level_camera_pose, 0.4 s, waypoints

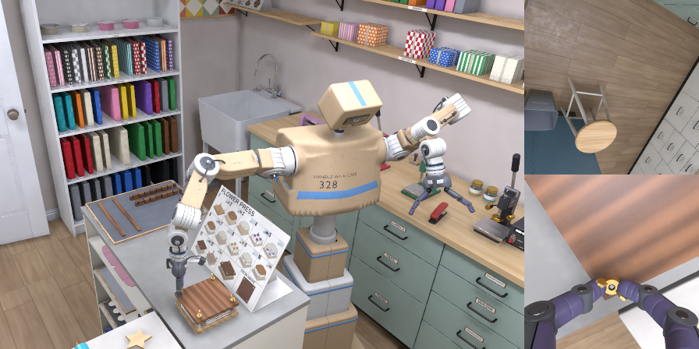R -221 1094 1164, 0 100 0, 8 0 -100, 10, tips 0 -13 145, 0 13 146. L 666 838 1313, 21 91 -37, 82 -37 -43, 126, tips 0 101 127, 0 -100 130. Base. Camera 2031, 3 48 88, 100 -5 0
R445773541500600500508500400010t500500500i500500500 L667710578521591463582463457126t500500500i500500500 B500500500

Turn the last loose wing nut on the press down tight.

R445773541500600501515500401000t500517492i500477488 Lt500500499i500498499
